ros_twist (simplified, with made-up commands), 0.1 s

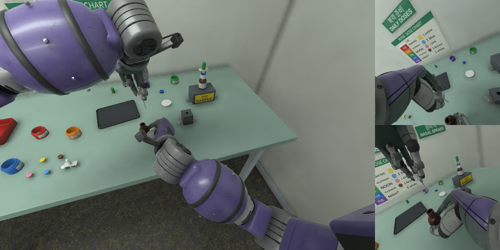R 520 17 925, 54 62 -57, 75 -66 1, 16, tips 15 25 124, 15 68 125, 7 45 63, -11 43 56. L 565 5 1047, 1 0 -100, -93 -37 -1, 17, tips 15 -29 124, 23 -62 125, 6 -61 125, -11 -43 56. Base. Head -16 47. Camera 160 -22 1321, 65 -19 -73, -28 -96 0

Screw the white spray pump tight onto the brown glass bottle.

right_twist: {linear: {x: 0.031, y: 0.211, z: -0.020}, angular: {x: -0.05, y: -0.08, z: 0.28}}
right_gripper: {position: 0.001}
right_thumb: {thumb_x: 0.000, thumb_y: 0.000, thumb_z: 0.000}
right_index: {index_x: 0.000, index_y: 0.000, index_z: 0.000}
right_middle: {middle_x: 0.000, middle_y: 0.000, middle_z: 0.000}
right_ring: {ring_x: 0.000, ring_y: 0.000, ring_z: 0.000}
left_twist: {linear: {x: -0.032, y: 0.147, z: -0.004}, angular: {x: -0.01, y: -0.04, z: 0.30}}
left_gripper: {position: 0.002}
left_thumb: {thumb_x: 0.000, thumb_y: 0.022, thumb_z: 0.000}
left_index: {index_x: -0.002, index_y: -0.011, index_z: -0.002}
left_middle: {middle_x: -0.001, middle_y: -0.010, middle_z: 0.000}
left_ring: {ring_x: 0.000, ring_y: 0.000, ring_z: 0.000}
cmd_vel: {linear: {x: 0.000, y: 0.000}, angular: {z: 0.00}}
head: {pan: 0.00, tilt: 0.00}
